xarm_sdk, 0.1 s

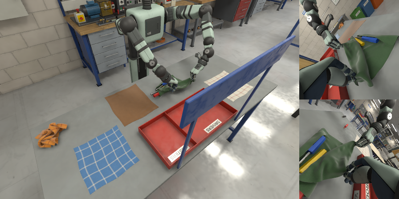R 533 -147 77, -1 -1 -100, 23 97 -1, 0, tips 14 43 103, 19 50 105, 4 32 102, -11 39 102. L 544 51 78, -1 0 -100, -7 100 0, 0, tips 10 -35 104, 18 -41 105, 7 -43 106, -11 -38 102. Base. Camera 1077 -709 770, -57 40 -72, 59 81 -1
right.set_servo_cartesian([533.3, -147.2, 76.7, -179.2, -0.3, 166.8])
right.set_gripper_position(0)
right.move_thumb(13.6, 42.7, 102.8)
right.move_index(19.1, 50.4, 105.4)
right.move_middle(4.2, 32.1, 102.1)
right.move_ring(-10.8, 38.6, 102.3)
left.set_servo_cartesian([544.2, 51.0, 77.9, 180.0, -0.4, -175.8])
left.set_gripper_position(0)
left.move_thumb(10.3, -34.7, 104.5)
left.move_index(18.1, -40.6, 105.0)
left.move_middle(6.9, -43.3, 105.9)
left.move_ring(-10.7, -38.2, 102.0)
base.move(0.0, 0.0, 0.0)

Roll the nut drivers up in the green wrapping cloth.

right.set_servo_cartesian([533.3, -147.3, 83.8, -179.3, -0.3, 166.8])
right.set_gripper_position(2)
right.move_thumb(16.5, 64.7, 89.5)
right.move_index(16.9, 33.6, 98.5)
right.move_middle(4.4, 29.2, 100.1)
right.move_ring(-10.8, 38.8, 102.3)
left.set_servo_cartesian([544.2, 50.9, 85.1, 180.0, -0.4, -175.8])
left.move_thumb(16.2, -63.5, 89.3)
left.move_index(15.6, -22.8, 95.7)
left.move_middle(4.0, -33.9, 101.5)
left.move_ring(-10.6, -38.2, 101.9)
